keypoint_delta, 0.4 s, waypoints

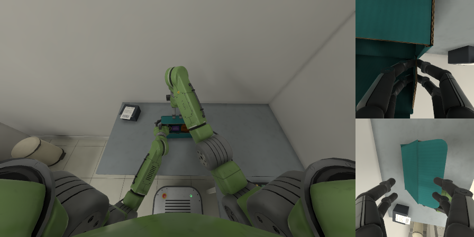R -3 538 437, 0 99 16, 3 16 -99, 80, tips 19 -48 146, 18 48 146, -18 48 146, -18 -48 147. L -104 682 439, -6 46 89, -99 5 -9, 0, tips 19 8 146, 18 -4 145, -18 -7 146, -18 5 145. Base. Head 0 55. Camera 799, 0 82 57, 100 0 0

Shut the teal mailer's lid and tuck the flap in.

R500515496501498506501501497t500499500i500500500m500500500r500500500 L501499497499499499499499499t500501500i500498500m500498500r500501500 B500500500
